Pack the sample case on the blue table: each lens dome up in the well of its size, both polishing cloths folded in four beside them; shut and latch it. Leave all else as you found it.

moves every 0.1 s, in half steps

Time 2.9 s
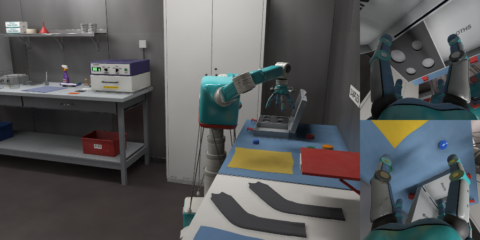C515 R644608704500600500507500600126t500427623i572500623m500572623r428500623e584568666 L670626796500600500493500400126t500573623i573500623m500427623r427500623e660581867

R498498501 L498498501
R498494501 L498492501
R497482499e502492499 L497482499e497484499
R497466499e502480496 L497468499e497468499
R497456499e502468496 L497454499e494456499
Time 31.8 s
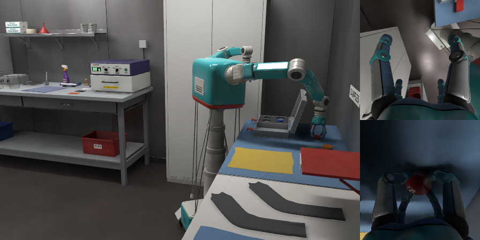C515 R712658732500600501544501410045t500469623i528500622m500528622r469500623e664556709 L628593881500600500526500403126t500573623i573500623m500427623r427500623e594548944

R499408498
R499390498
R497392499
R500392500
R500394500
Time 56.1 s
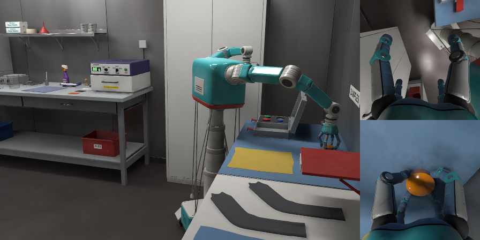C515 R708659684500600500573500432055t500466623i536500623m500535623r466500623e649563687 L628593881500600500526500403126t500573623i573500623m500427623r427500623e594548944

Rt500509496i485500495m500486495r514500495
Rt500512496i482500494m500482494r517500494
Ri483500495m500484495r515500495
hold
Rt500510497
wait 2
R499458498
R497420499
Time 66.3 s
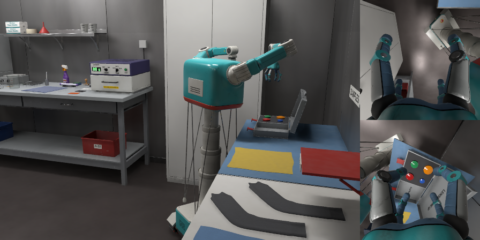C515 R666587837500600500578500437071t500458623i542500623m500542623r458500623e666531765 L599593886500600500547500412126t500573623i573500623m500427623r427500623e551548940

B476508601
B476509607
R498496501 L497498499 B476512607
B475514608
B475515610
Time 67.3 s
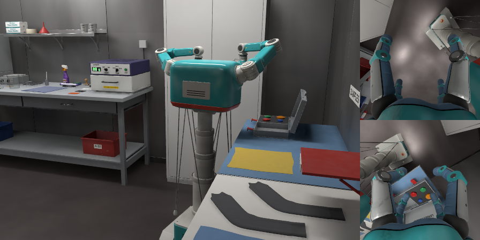C515 R618587870500600500599500488071t500458623i542500623m500542623r458500623e657531809 L536593877500600500587500450126t500573623i573500623m500427623r427500623e467548897

B480529583
B482530575
B485532567
L501498502 B487534559
R500498500 B489535546
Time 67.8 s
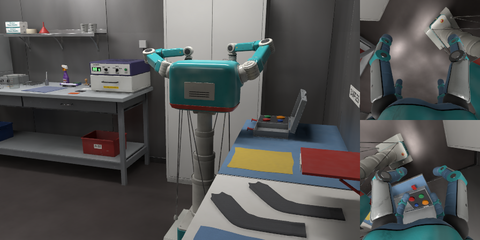C515 R602587876500600500600500504071t500458623i542500623m500542623r458500623e649531823 L520593869500600500594500465126t500573623i573500623m500427623r427500623e447548876

B492536534
B494537525
R499498498 L499498498 B491538512
R502498499e501494497 B485539508
R502496492 B478537518
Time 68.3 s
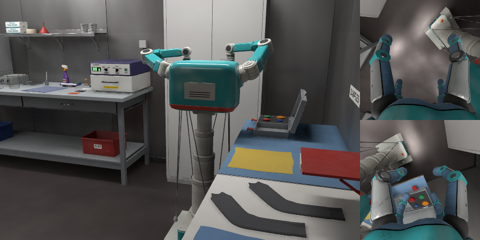C515 R599588874500600500600500507071t500458623i542500623m500542623r458500623e648530820 L516593864500600500595500468126t500573623i573500623m500427623r427500623e444548870

B472536523
B466535524
B461534524
L502496499 B455534524
B450533524
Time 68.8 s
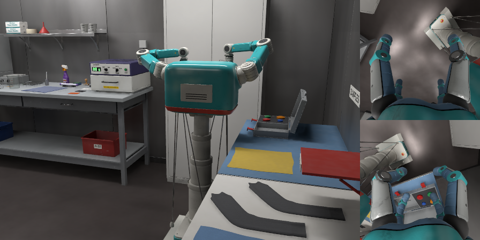C515 R593588857500600500600500507071t500458623i542500623m500542623r458500623e641530801 L511593848500600500595500467126t500573623i573500623m500427623r427500623e438548852

B445531525
B440530525
B436529525
B434528525
B431526525
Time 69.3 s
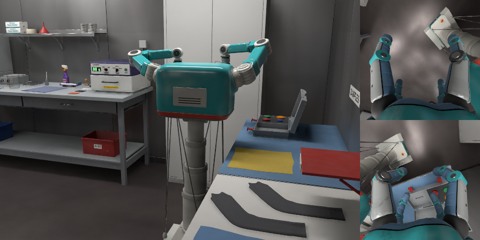C515 R581587823500600500600500507071t500458623i542500623m500542623r458500623e631530770 L499593814500600500595500467126t500573623i573500623m500427623r427500623e427548820

B429525526
B428524526
B428522526
L501498497 B428521526
B429519527
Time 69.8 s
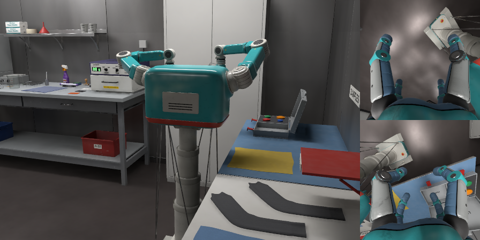C515 R570587789500600500600500507071t500458623i542500623m500542623r458500623e618530733 L488593780500600500595500467126t500573623i573500623m500427623r427500623e415548784

B431518527
B434517527
B436515527
B440514528
B445513528
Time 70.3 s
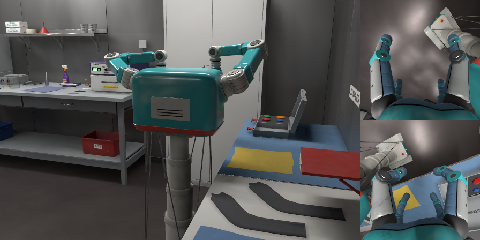C515 R557587751500600500600500507071t500458623i542500623m500542623r458500623e607530699 L475593742500600500595500467126t500573623i573500623m500427623r427500623e404548750

B450512528
B455511528
B460510528
R502498499 B467510528
B474509528
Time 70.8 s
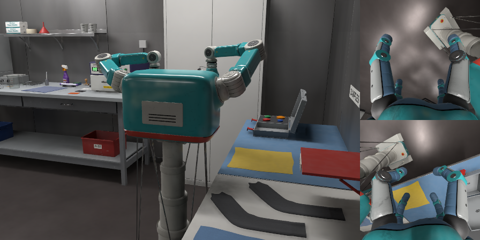C515 R550587729500600500600500507071t500458623i542500623m500542623r458500623e599530677 L468593720500600500595500467126t500573623i573500623m500427623r427500623e396548728

B480509528
B487509528
B494509524
B499510512
R503498501 L504498502 B501511499
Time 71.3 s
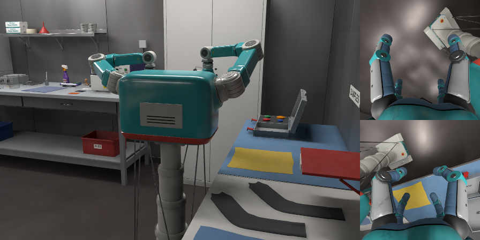C515 R544587726500600500599500511071t500458623i542500623m500542623r458500623e596530675 L462593713500600500596500472126t500573623i573500623m500427623r427500623e390548717

B503511487
B504511475
B504511463
R502498499 B505509456
B506508453
